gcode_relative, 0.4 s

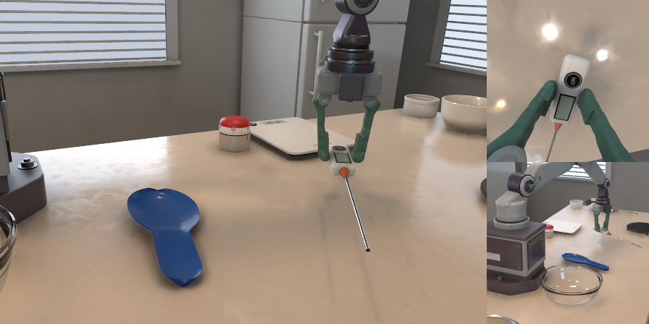R 510 -194 75, 1 -1 -100, 82 -57 2, 32. Camera 64 -682 290, 46 82 -35, 87 -48 3

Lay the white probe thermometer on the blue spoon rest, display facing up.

G91 G1 X-73.8 Y6.0 Z5.2 A-0.1 B0.1 C6.4 S22.8
